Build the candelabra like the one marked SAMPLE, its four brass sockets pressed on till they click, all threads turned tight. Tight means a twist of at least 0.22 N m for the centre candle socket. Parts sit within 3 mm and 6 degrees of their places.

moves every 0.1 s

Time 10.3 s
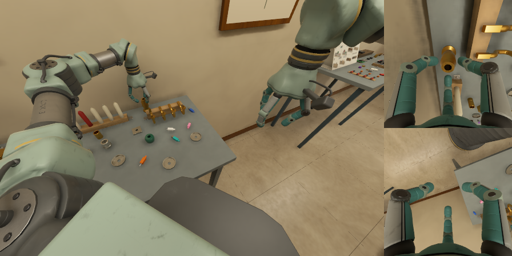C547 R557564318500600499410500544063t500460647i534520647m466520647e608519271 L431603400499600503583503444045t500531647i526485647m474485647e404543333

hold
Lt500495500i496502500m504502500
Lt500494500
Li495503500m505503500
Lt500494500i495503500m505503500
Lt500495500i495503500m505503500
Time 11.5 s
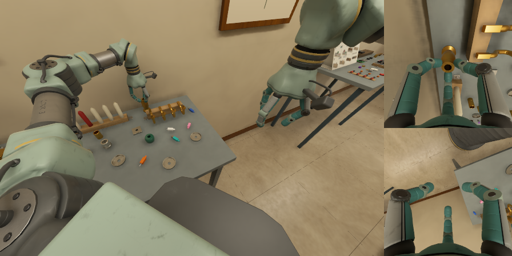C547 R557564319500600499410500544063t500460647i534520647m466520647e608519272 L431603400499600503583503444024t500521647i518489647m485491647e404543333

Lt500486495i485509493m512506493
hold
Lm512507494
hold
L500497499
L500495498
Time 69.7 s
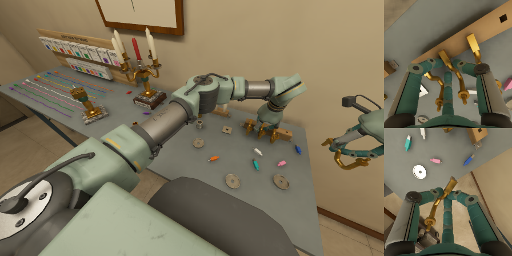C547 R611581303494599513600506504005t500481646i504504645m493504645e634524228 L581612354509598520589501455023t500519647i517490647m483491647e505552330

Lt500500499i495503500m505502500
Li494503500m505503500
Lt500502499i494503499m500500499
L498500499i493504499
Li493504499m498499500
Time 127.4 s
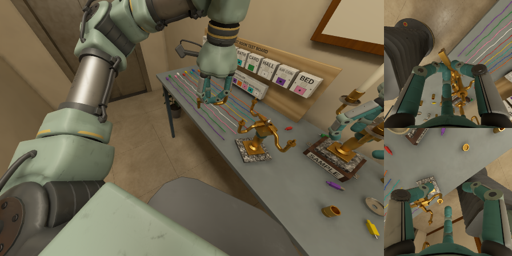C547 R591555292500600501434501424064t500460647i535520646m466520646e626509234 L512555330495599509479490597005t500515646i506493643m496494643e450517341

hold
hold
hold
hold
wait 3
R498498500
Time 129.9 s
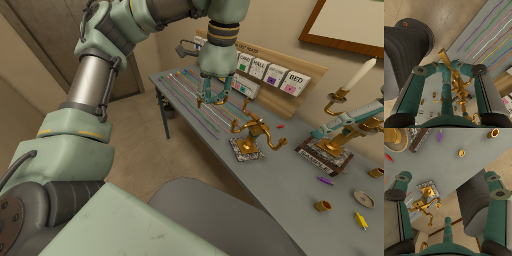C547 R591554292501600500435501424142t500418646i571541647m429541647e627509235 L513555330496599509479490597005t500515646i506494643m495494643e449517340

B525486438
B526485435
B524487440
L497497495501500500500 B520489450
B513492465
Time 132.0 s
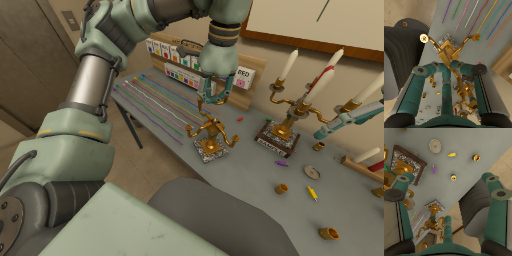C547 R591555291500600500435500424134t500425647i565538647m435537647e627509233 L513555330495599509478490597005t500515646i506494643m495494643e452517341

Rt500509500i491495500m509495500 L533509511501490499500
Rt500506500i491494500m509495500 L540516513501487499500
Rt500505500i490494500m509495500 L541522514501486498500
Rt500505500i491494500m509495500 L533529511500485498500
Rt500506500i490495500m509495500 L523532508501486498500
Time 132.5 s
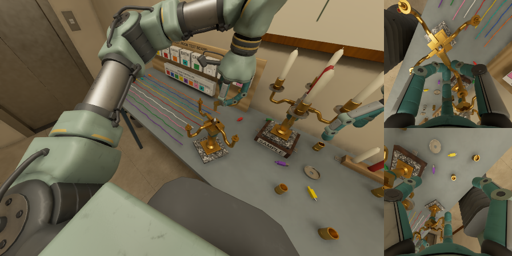C547 R591555291500600500435500424105t500437647i551529647m448530647e627509233 L528562335494599509463490592005t500515646i506494643m495494643e464522342

Rt500507500i490494500m509495500 L512530504501489498500
Rt500508500i490495500m509495500 L504524501501492498500
Rt500508500i490494496m510495498 L500514500
Rt500508500i496498500m510495495 L499506499
Rt500508500i496498497m504497499
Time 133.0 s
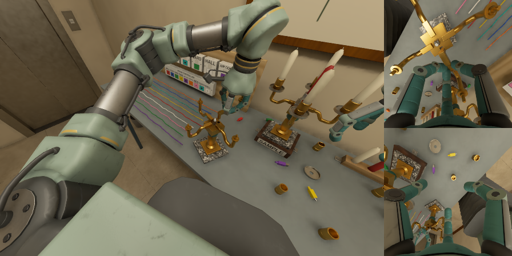C547 R591555291500600500435500424076t500448647i537521645m462522645e627509232 L531571337495599509453490587005t500515646i506494643m495494643e467529343

Rt500509498i498499497m503498496 L499499499500500500500
Rt500501500i496498499m503498499
Rt500508499i488493495m513493494
Rt500505496i500500499m500500499
Rt500511498i493496497m507496498
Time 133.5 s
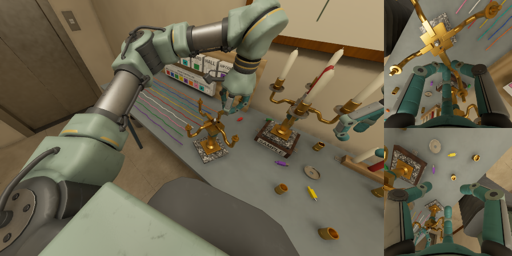C547 R591555291500600500435500424056t500459645i529517641m471517641e627509232 L531572337495599509452490587005t500515646i506494643m495494643e467529343

Rt500501497i506503501m494503502 L497498500
Rm496502501
hold
Rt500499499m497502500
hold
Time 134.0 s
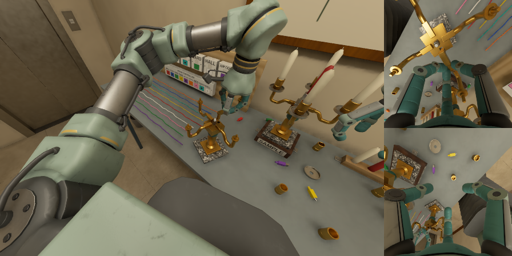C547 R591555291500600500435500424064t500460642i534520642m466520642e627509232 L531571337495599509453490587005t500515646i506494643m495494643e466529343

hold
L499501499500499500500
L499503499501499499500
L500506498501498498500
L500508498501497498500
L500508497
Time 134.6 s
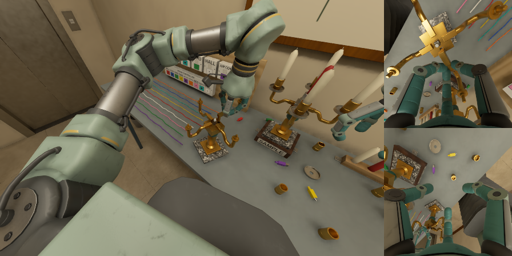C547 R591555291500600500435500424064t500460642i535520642m465520642e627509232 L531574337496599510450490586005t500515646i506494643m495494643e466531344

L501507497501498499500
L501506497
L500505498500500499500
L499504499498500500500
L499503500497500500500
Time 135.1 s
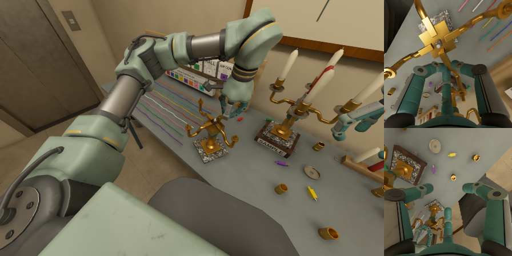C547 R591555291500600500435500424064t500460642i535520642m465520642e627509233 L531576336496600509449490586005t500515646i506494643m496494643e467534345

L499503500497500500500
L499502500497500500500
hold
L498499500
hold
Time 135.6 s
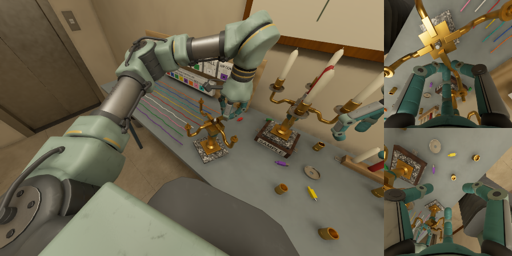C547 R591555291500600500435500424064t500460642i535520642m465520642e627509232 L531578336496600506449493586005t500515646i506494643m496494643e466535345

hold
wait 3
L499499499
L499501500499500500500
L499503500497500500500
L499507500496500500500
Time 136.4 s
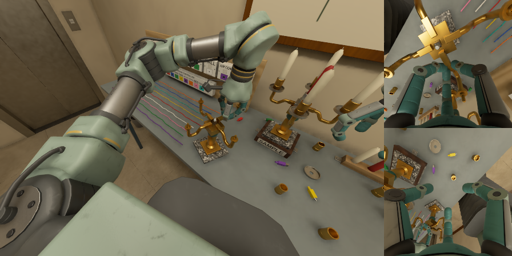C547 R591555291500600500435500424064t500460642i535520642m465520642e627509232 L531578336496600505449494586005t500515646i506494643m496494643e466536345

L499509500
L499510500498500500500
L499508500
hold
hold
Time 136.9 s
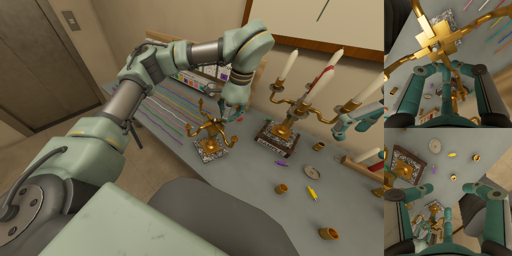C547 R591555291500600500435500424064t500460642i535520642m465520642e627509232 L531581337496600502449496586005t500515646i506494643m496494643e466538345

hold
hold
R505503497 Li484512487m515513487
R512507493 Lt500487493i491508493m507508493
R526515487 L499500499t500501498i506500501m493500501
R539522482 L499497499t500509500i515495503m484494503
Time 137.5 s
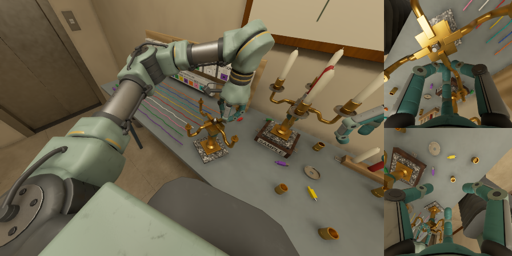C547 R594557290500600500435500424064t500460642i535520642m465520642e629511230 L531581337496600502449496586007t500516646i507493643m495493642e466538345

R549529477 L498489499t500510501i516494504m484494504
R555533474 L496479500t500507501i512496503m487496504
R557534473 L490465501500501500500t500510501i511494502m488495502
R558535473 L481455503499502499500t500515500i514492500m485492500
R557535473 L468452506499503499500t500516500i514491500m485491500e473470496
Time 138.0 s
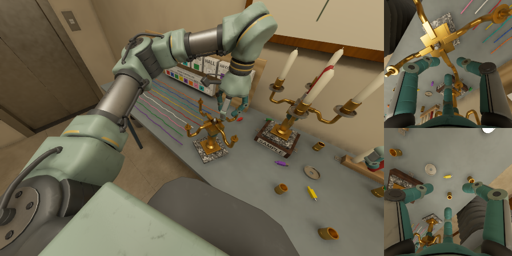C547 R615570281500600501435500424064t500460642i535520642m465520642e636522214 L529573337496600502450496587044t500531647i526485647m474486647e464532345

R557535473 L455456508499504499500
R557534473 L444466511500504499500
R558534473 L437476513500504499500
R558535473 L432483514499505499500i501500500
R558535472 L430487515499505499500
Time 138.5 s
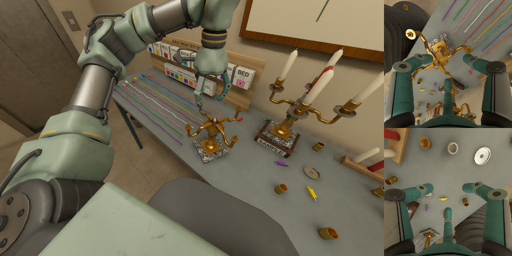C547 R639584270499600501435500424064t500460642i535520642m465520642e639534200 L509560342498600501455498589067t500542647i536479647m464479647e444524343

R558535472 L429489515499505499500
R558534472 L429490515499505499500
R558535473 L431490514500504499500
R558535473 L435491513500504499500
R559535473 L447492510
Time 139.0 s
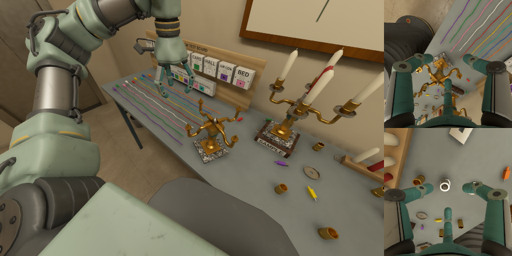C547 R663599260499600501435500424064t500460642i535520642m465520642e639542193 L482556348500600500461499592067t500542647i536479647m464479647e418523336

R558534473 L461494507500503500500
R557533474e502506510 L478496504
R553531475e503504515 L489498502
R543525480 L496499501500500500500
R531517484
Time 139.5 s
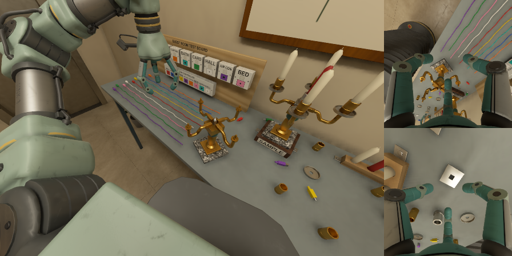C547 R685612250499600500435500424064t500460642i535520642m465520642e640545196 L472555350500600500463500593067t500542647i536479647m464479647e410523332

R518509491500500499500
R508503495 L498499499
hold
hold
hold
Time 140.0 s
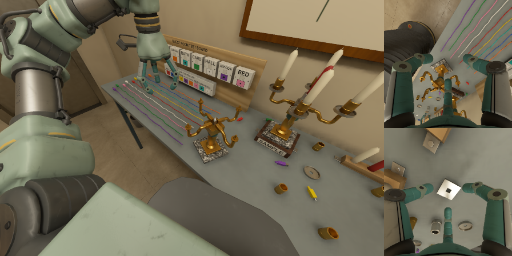C547 R690615248500600500435500424064t500460642i535520642m465520642e640546198 L472555350500600500463500593067t500542647i536479647m464479647e409523332

R498503500
R498509500
R497515500
R497518500
R497515500
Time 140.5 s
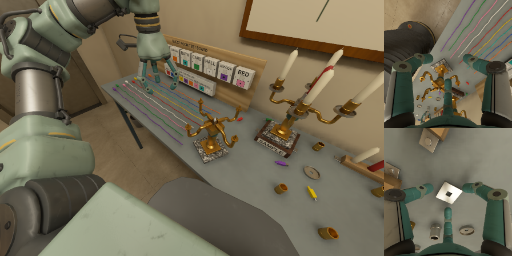C547 R689620248500600500435500424064t500460642i535520642m465520642e640547198 L472555350500600500463500593067t500542647i536479647m464479647e409523332

R498510500
R499505500
hold
hold
hold
hold
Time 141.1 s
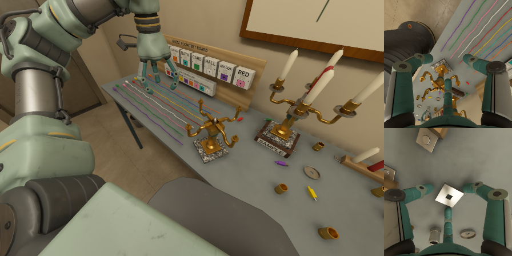C547 R689622248500600500435500424064t500460642i535520642m466520642e641548199 L472555350500600500463500593067t500542647i536479647m464479647e410523332

hold
L500499499
hold
Rm500499500 L500500499
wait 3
R499500499t500502498i496498495m504498495
R499502499t500506494i495497494m504497494
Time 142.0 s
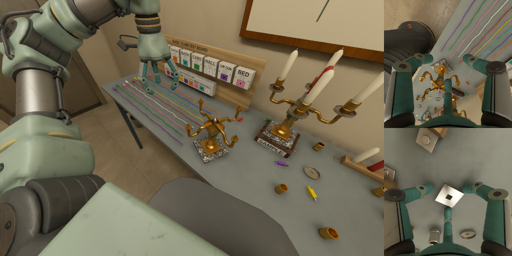C547 R689622248500600500435500424060t500461641i533519640m468519639e641548199 L472555350500600500463500593067t500542647i536479647m464479647e410523332

R499503499t500505494m504498494
R498504499i496498495m504498495
R498505499t500501498i496498496m504498496
R498506499t500501499m504498498
R498507499t500502499i501501501m499500501
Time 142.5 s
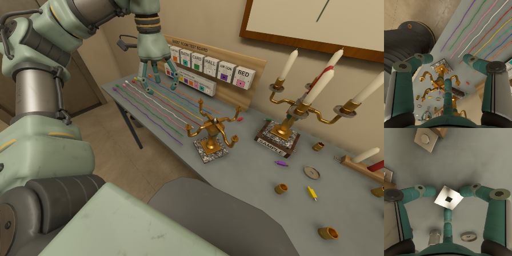C547 R689624248500600501435501424050t500466634i528516633m472516633e641549199 L472555350500600500463500593067t500542647i536479647m464479647e410523332

R499507499t500503498m499501501
R499507498t500504499
Rt500504499
hold
R499506498t500502500
hold
L501498499
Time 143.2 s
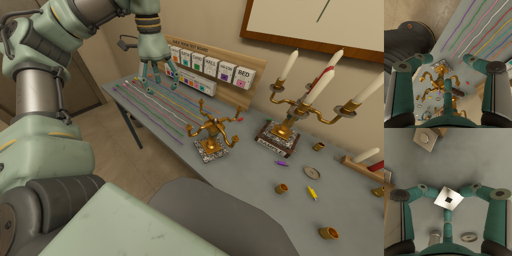C547 R690625249500600500435500424046t500472633i529516633m472516633e641549200 L473555350500600500463500593067t500542647i536479647m464479647e410523332

Rt500507500
Rt500506500
R499505498t500501500i498500500m502500500
R499504498t500501498i493497498m507497498
R499503498t500504496i489494495m511494495
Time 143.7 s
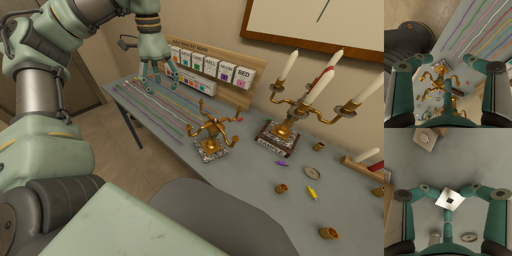C547 R690625249500600500435500424043t500475632i528515632m472515632e641549200 L473555350500600500463500593067t500542647i536479647m464479647e410523332

R499502498t500507496i486493494m513494494
R499500499i487494495m513494495
R499499499t500506498i487495496m512495496
R499498499
R499496499m513495495
R499491499i487495495
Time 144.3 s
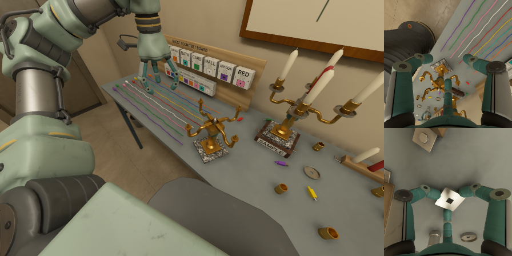C547 R689625248500600500435500424042t500476632i528515632m472515632e641549199 L473555350500600500463500593067t500542647i536479647m464479647e410523332

R499486499
R499482499i486495494m514496494
R499483499
R498487499t500503499
Rt500502499i485497494
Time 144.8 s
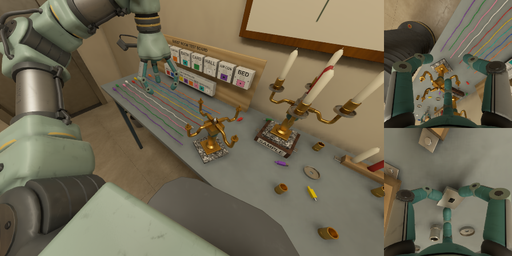C547 R689620248500600500435500424039t500480631i528513632m472514632e640548198 L472555350500600500463500593067t500542647i536479647m464479647e410523332

Rm515498494
Rt500501499i485498493
hold
hold
Rt500499500
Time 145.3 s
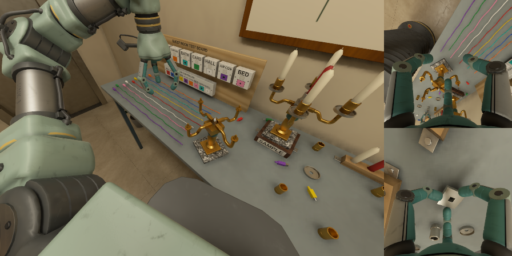C547 R689620248500600500435500424039t500480630i528514633m472514632e640547198 L472555350500600500463500593067t500542647i536479647m464479647e410523332

Ri485499493
R498497500t500502499i488496494m512495494
hold
hold
R499499500
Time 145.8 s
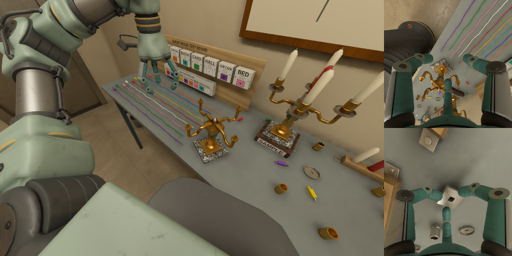C547 R689619248500600500435500424033t500480630i524512631m476511631e640547198 L472555350500600500463500593067t500542647i536479647m464479647e410523332

R499501500m512497495
R499505500t500504499i493497498m507498498
R498507499i496498500m504498500
R498507499t500499504i501501506m499501506
R499504499t500500504i501501506m499501506
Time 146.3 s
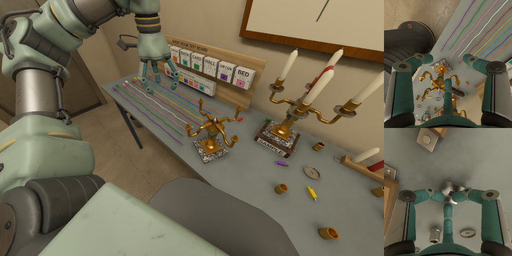C547 R689622248500600500435500424019t500483631i516509630m485509630e640548198 L472555350500600500463500593067t500542647i536479647m464479647e410523332

Rt500501503i500500504m500500504
Rt500504501i497498501m503498501
Rt500505500i496497500m504497500
Rt500505500i496497500m504497500
Rt500504500i496497500m504498500
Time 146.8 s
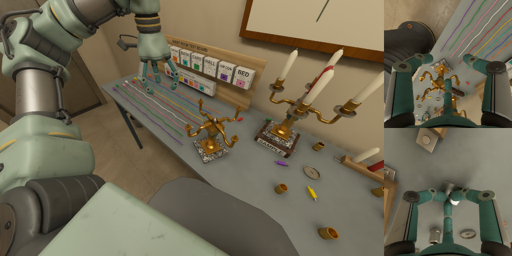C547 R689622248500600500435500424010t500489633i512507633m488507633e640548199 L472555350500600500463500593067t500542647i536479647m464479647e410523332

Rt500504500i496498500m504498500
Rt500504500i496498500m504498500
Rt500505500i496498500m504497500
Rt500494500i503502500m497502500
R498496499t500484502i511506500m489507500
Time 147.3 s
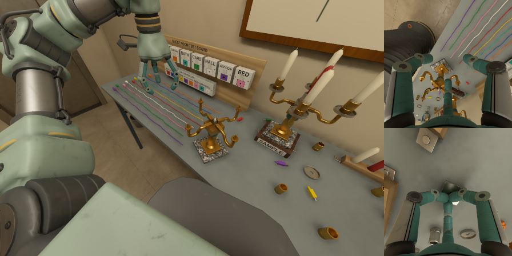C547 R689622248500600500435500424005t500490633i510506633m491505633e640548199 L472555350500600500463500593067t500542647i536479647m464479647e410523332

R499494499t500477500i518511500m481511500
R499491499t500479504i523513509m477513509
R499489499500499500500t500482507
R499489499500498500500t500489507
R499491499
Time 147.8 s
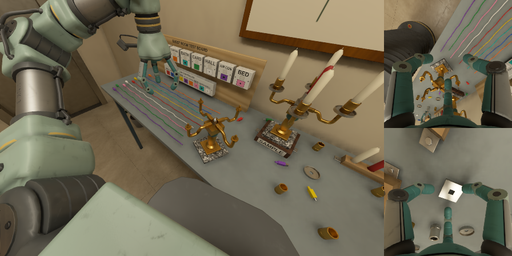C547 R689619248500600500436500423061t500462641i534519641m467519641e640548198 L472555350500600500463500593067t500542647i536479647m464479647e410523332

R499492498500498500500
R500493498500497500500
R500493498t500499500
R500494498500497500500
R499494498500497499500
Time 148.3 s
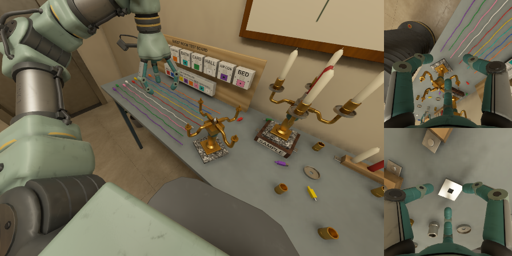C547 R690618248500600500439500421062t500461642i534520642m466520642e640547198 L472555350500600500463500593067t500542647i536479647m464479647e410523332

R499494498500497499500
R499493498500497500500
R500493498500497500500
R500493498
R500494498500498500500
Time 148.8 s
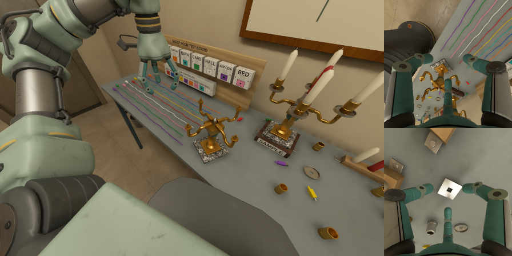C547 R690616247500600500442500419063t500460642i534520642m466520642e640546197 L472555350500600500463500593067t500542647i536479647m464479647e410523332

R499495499500498500500
R499496499
hold
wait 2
R499502499
R499507499500499500500
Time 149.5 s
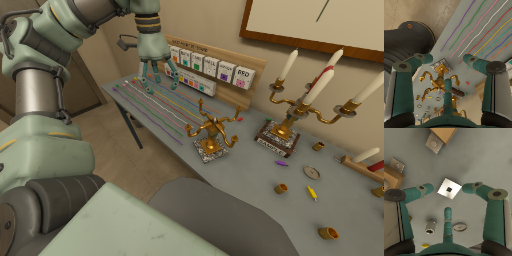C547 R690615247500600500443500418063t500460642i534520642m466520642e640546197 L472555350500600500463500593067t500542647i536479647m464479647e410523332

R499514499
R499518499500498499500t500502498i497498495m503498495
R499518499t500508494i490494491m510494491
R499515499t500512491i490494492
R499512499i491495495m509495495
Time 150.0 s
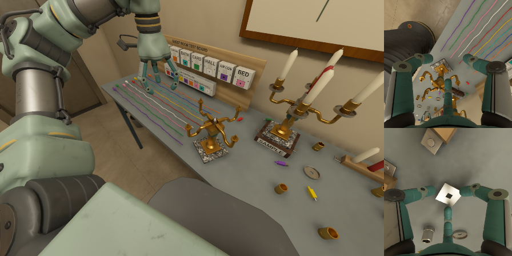C547 R690622247500600500444500417046t500468636i526515634m474515634e640548198 L472555350500600500463500593067t500542647i536479647m464479647e410523332

R499509499500500500500i499499498m501499498
R498508499t500502499i497498500m501500500
R499510499t500503500i500501501m500500501
R500510499t500494504i499500501m501500501
R500510499t500496503i496498499m504498499
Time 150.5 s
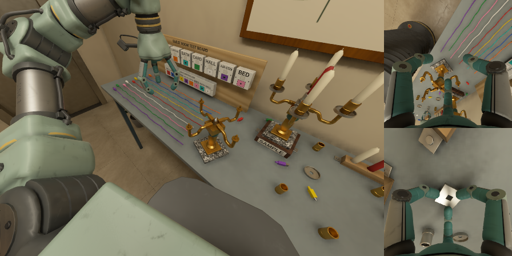C547 R691624247500600500444500417036t500473633i522512630m478513630e642549199 L473555350500600500463500593067t500542647i536479647m464479647e411523332

Rt500499501i493496498m507495498
R501509498t500505498i491496498m509494498
Ri494497499
Rt500508494i494497500m508495500
Ri494496501m506496501
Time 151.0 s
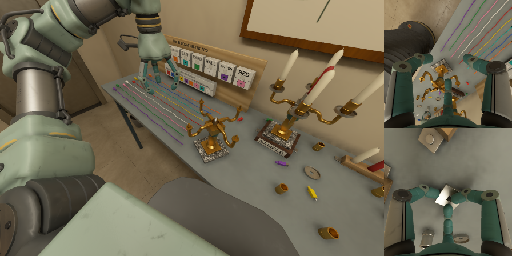C547 R691625247500600500445500417020t500474633i512507625m487507625e641550199 L473555350500600500463500593067t500542647i536479647m464479647e411523332

Rt500505497i497498503m503498503
Rt500503499i500499505m500500505
Ri502501506m498501506
Rt500501500i504502506m496502506
hold
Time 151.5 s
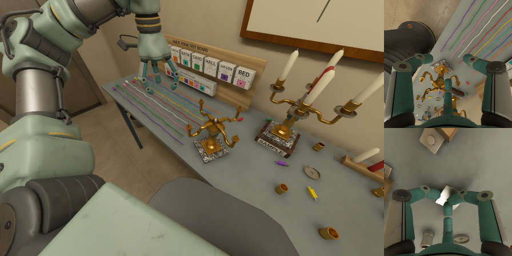C547 R691625247500600500445501417013t500475633i508505626m492505626e641550199 L473555350500600500463500593067t500542647i536479647m464479647e411523332

Rt500501500i505503506m495503506
hold
Rt500500499i506503506m494503506
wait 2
R500504496t500503500i504502506m496502506
R500500496t500505500i502501505m498501505
R500495496500502500500t500507498i499499503m501500503
R500489496i499499501m501499501
R499486497500502500500t500502501i505502504m496502504
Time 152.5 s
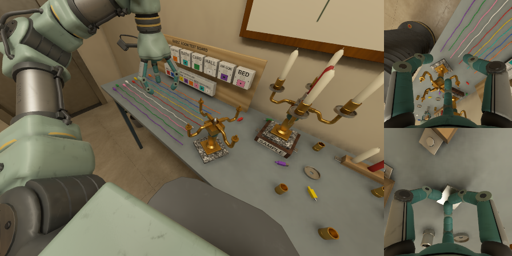C547 R690624247500600500444500417009t500480631i507505629m492505629e641549198 L473555350500600500463500593067t500542647i536479647m464479647e410523332

R499483499t500489509i517510510m483509510
R498485500500501500500t500481511i526515513m475515513
Rt500483507i523513509m477513509
R498494500i514508504m486508504
hold
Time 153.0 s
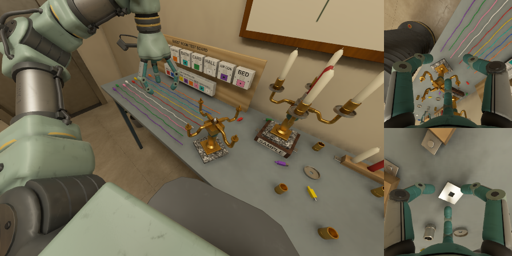C547 R690619247500600500443500418059t500462641i532519641m468519641e640548198 L473555350500600500463500593067t500542647i536479647m464479647e410523332

R499497499
hold
Rt500499500
Rt500498500
hold
Rt500499500
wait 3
R498499499
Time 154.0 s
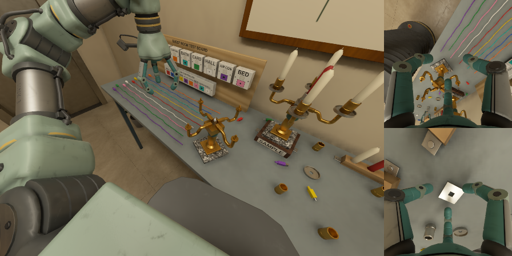C547 R690619247500600500442500418063t500460641i534520642m466520642e640548198 L472555350500600500463500593067t500542647i536479647m464479647e410523332

R498501498
R498505497500499500500
R498507496
R497508496
R497508497
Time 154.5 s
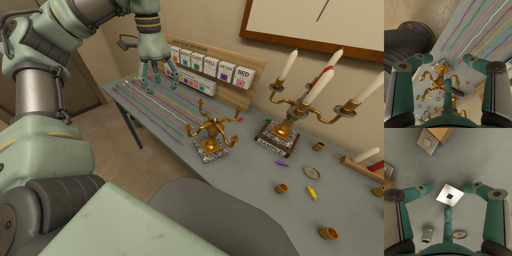C547 R690622246500600500443500418063t500460641i534520642m466520642e640549197 L472555350500600500463500593067t500542647i536479647m464479647e410523332

R498507498
R499505498t500502499i498499497m502499497
R499506499t500503500i497499500m502499500
R499507499t500508498i492495498m508496498
R499508498t500512496i487493496m512493496
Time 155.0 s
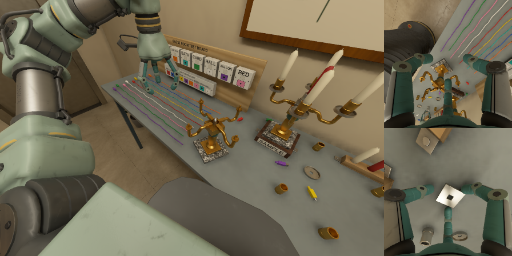C547 R690623246501600501443501418055t500464640i530518640m470518639e641549197 L473555350500600500463500593067t500542647i536479647m464479647e410523332

R499510497t500512496i486492495m514492495
R499510497t500508497
R500509498
R500509498
Rt500502499i491497498
